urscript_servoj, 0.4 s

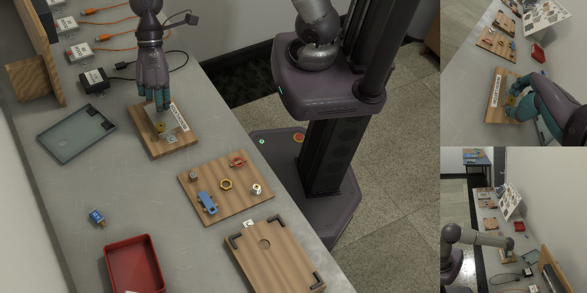R joints 36 34 52 99 12 52 -87, 482 138 63, -1 0 -100, 0 100 0, 30, tips 14 24 124, 24 70 125, 7 69 126, -10 40 63, -22 40 57. Torso joints 591. Base. Camera 527 983 1013, -14 -58 -80, -99 16 6
servoj([0.6205, 0.5999, 0.9149, 1.7277, 0.2133, 0.9124, -1.5197])
rq_move(175)
set_thumb([0.014, 0.024, 0.124])
set_index([0.024, 0.070, 0.125])
set_middle([0.007, 0.069, 0.126])
set_ring([-0.010, 0.040, 0.063])
set_little([-0.022, 0.040, 0.057])
set_torso([0.591])
set_base([0.000, 0.000, 0.0000])

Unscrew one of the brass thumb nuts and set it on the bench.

servoj([0.4930, 0.2780, 0.7237, 2.0259, 0.3867, 0.3683, -0.8656])
set_index([0.023, 0.070, 0.125])
set_middle([0.006, 0.069, 0.125])
set_ring([-0.010, 0.040, 0.066])
set_little([-0.022, 0.040, 0.059])
set_base([0.000, 0.000, -0.0001])
